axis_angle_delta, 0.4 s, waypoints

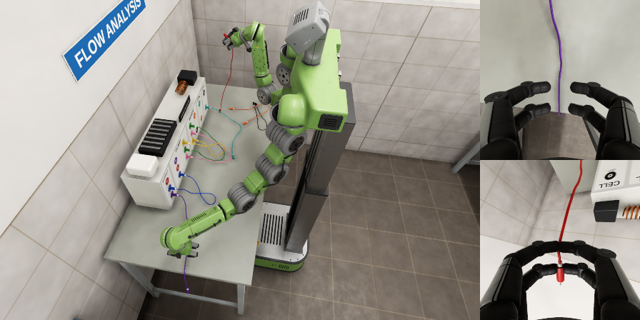R 442 -506 532, 67 -54 -51, 45 84 -30, 0, tips 19 -6 132, 18 4 132, -18 11 130, -18 -11 130. L 445 496 61, 2 -16 -99, -99 -12 0, 26, tips 19 21 131, 18 -21 131, -18 -21 130, -18 21 131. Base. Camera 124 901 1284, 11 -62 -78, -98 -18 0

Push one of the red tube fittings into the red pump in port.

right position: -0.1 1.8 6.0; rotation: -0.49 -0.86 0.14 6.6; thumb: -0.1 2.9 -2.9; index: 0.0 -3.8 -4.5; middle: 0.0 -3.8 -3.8; ring: 0.0 3.8 -3.8
left position: 0.1 0.0 -0.1; rotation: -0.30 0.52 -0.80 0.4; gripper: 2.7; thumb: 0.0 0.0 0.1; index: 0.0 0.0 0.0; middle: 0.0 0.1 0.1; ring: 0.0 0.0 0.0
base: 0.0 0.0 0.0
